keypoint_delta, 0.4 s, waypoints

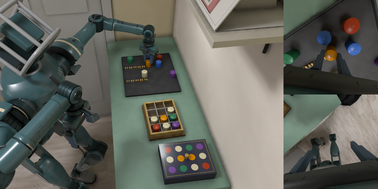R -232 772 566, 0 100 0, -30 0 -95, 110. L 29 998 1273, 0 100 1, 81 1 -58, 33. Base. Camera 1865, -1 71 70, 100 1 0

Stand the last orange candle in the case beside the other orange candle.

L501455498495499504505499497 B500500500
